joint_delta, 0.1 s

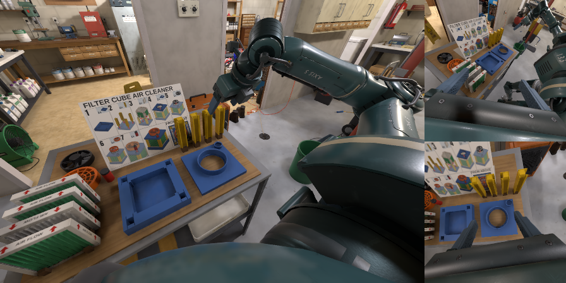R joints 86 80 -60 130 -99 89 48, 420 -324 326, 54 -1 -84, 0 -100 1, 80. L joints -6 76 59 112 -42 96 -26, 298 339 465, 33 -79 -52, -92 -40 2, 110. Torso joints 413. Base. Head -36 41. Camera 97 -50 549, 61 -44 -66, -59 -81 0

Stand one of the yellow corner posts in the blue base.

R501496500500499505503500 L500497501498499502499500 B499497490 E500500
